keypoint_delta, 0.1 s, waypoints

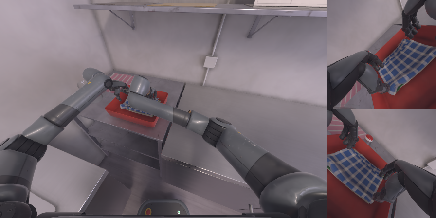R -92 448 500, 1 100 4, 19 -4 98, 53, tips 17 12 124, 27 81 125, 6 82 125, -16 82 121. L -258 449 553, 1 100 4, -46 4 -89, 53, tips 17 -12 124, 27 -81 125, 6 -82 125, -16 -82 121. Base. Head 0 46. Camera 558, 0 72 70, 100 0 0

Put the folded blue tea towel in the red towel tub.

R517466492498500490501499509t500494500i500506500m500506500r500506500 L500468496493499488503500506t500506500i500494500m500494500r500494500 B500500500 E501500
